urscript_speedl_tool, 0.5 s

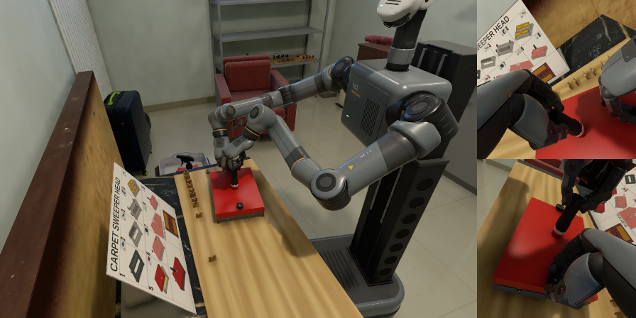R -52 671 931, 20 98 -2, -9 0 -100, 17, tips 17 27 123, 25 60 124, 6 61 124, -14 43 56. L -33 594 823, 0 100 0, 90 0 44, 17, tips 17 -30 123, 25 -64 124, 6 -64 124, -13 -40 64. Base. Camera 748, -2 56 83, 100 3 0

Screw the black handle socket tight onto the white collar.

speedl(in_tool([0.000, 0.000, 0.000, 0.00, 0.00, 0.00]), a=5) # right
rq_move(249) # right
set_thumb([0.000, 0.000, 0.000]) # right
set_index([0.000, 0.000, 0.000]) # right
set_middle([0.000, 0.000, 0.000]) # right
set_ring([0.000, 0.000, 0.000]) # right
speedl(in_tool([-0.002, 0.000, 0.002, 0.01, -0.01, 2.09]), a=5) # left
rq_move(250) # left
set_thumb([0.000, -0.003, 0.000]) # left
set_index([0.001, 0.003, 0.001]) # left
set_middle([0.000, 0.001, 0.000]) # left
set_ring([0.000, 0.000, -0.009]) # left
set_base([0.000, 0.000, 0.000])
